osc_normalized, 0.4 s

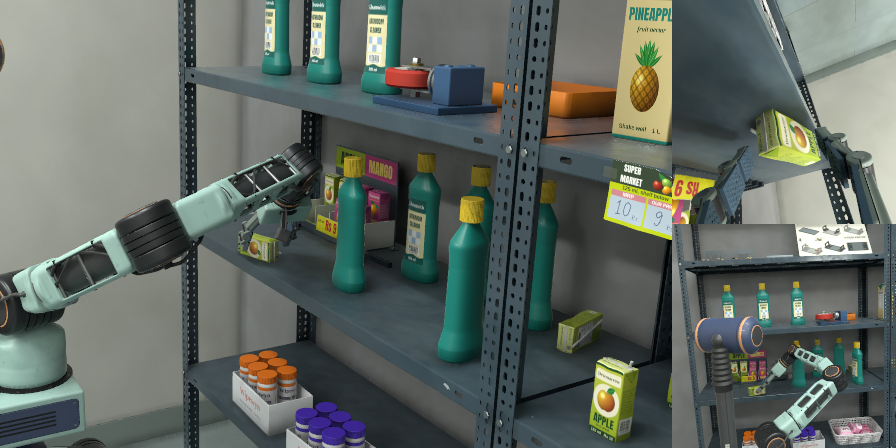R 526 39 46, 14 71 -69, -99 17 -2, 78. Base. Camera -264 -1479 532, 52 82 -25, 85 -53 3

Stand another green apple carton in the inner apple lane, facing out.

[-0.008, 0.012, -0.067, -0.036, 0.013, 0.017, -0.13, 0.000, 0.000, 0.000]
